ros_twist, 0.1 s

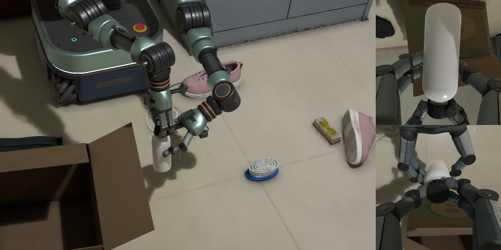R 701 -5 339, 18 3 -98, 98 11 18, 24, tips 0 -23 145, 12 16 146, -12 19 146. L 707 -1 273, 14 -88 -46, 98 7 16, 43, tips 0 34 145, 12 -26 147, -12 -26 146. Camera 1808 -464 1641, -62 30 -73, 36 93 8

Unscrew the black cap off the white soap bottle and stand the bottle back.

right_twist: {linear: {x: 0.000, y: 0.000, z: 0.000}, angular: {x: -0.38, y: -0.04, z: 2.01}}
right_gripper: {position: 0.009}
right_thumb: {thumb_x: 0.000, thumb_y: 0.000, thumb_z: 0.000}
right_index: {index_x: 0.000, index_y: 0.000, index_z: 0.000}
right_middle: {middle_x: 0.000, middle_y: 0.000, middle_z: 0.000}
left_twist: {linear: {x: 0.000, y: 0.000, z: 0.000}, angular: {x: 0.00, y: 0.00, z: 0.00}}
left_gripper: {position: 0.028}
left_thumb: {thumb_x: 0.000, thumb_y: 0.000, thumb_z: 0.000}
left_index: {index_x: 0.000, index_y: 0.000, index_z: 0.000}
left_middle: {middle_x: 0.000, middle_y: 0.000, middle_z: 0.000}
